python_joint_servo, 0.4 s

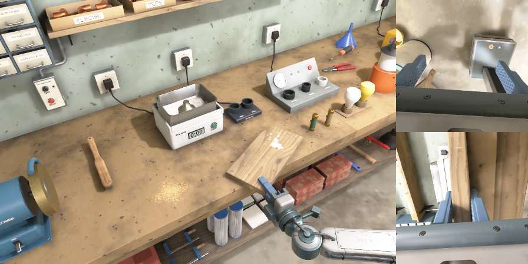R joints -31 17 114 -80 -58 9, 372 -484 12, 63 -77 0, 0 0 -100, 24. L joints -17 145 122 133 -49 24, 450 379 307, 0 0 -100, 0 -100 0, 110. Torso joints 808. Camera 359 88 703, 26 -72 -64, -95 -29 -6
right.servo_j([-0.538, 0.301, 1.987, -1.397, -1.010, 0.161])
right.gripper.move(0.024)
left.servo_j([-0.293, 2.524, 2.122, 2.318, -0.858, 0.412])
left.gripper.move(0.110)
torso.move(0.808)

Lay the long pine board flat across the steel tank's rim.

right.servo_j([-0.385, 0.330, 2.079, -1.221, -1.124, -0.107])
right.gripper.move(0.000)
left.servo_j([-0.295, 2.522, 2.119, 2.317, -0.859, 0.411])
